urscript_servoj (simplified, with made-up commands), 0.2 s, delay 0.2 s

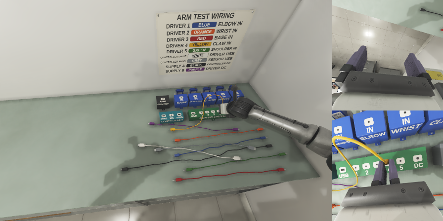R joints 70 60 -87 92 49 -48 52, 634 -406 901, 63 -5 -78, -7 -100 0, 11. L joints 159 76 -126 128 121 -106 52, 311 366 1218, 0 0 -100, 0 -100 0, 94. Torso joints 329. Base. Head -10 52. Camera 234 -13 1471, 61 -11 -79, -17 -98 0
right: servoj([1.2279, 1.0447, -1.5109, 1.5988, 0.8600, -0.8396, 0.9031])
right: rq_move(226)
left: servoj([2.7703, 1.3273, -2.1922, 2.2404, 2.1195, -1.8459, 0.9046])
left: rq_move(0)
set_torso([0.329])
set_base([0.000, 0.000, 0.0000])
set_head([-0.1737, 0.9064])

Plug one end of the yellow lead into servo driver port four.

right: servoj([1.2041, 1.0346, -1.5119, 1.5828, 0.8387, -0.8196, 0.9155])
right: rq_move(255)
left: servoj([2.7708, 1.3279, -2.1922, 2.2398, 2.1192, -1.8474, 0.9038])
set_base([0.000, 0.000, -0.0002])
set_head([-0.1725, 0.9064])
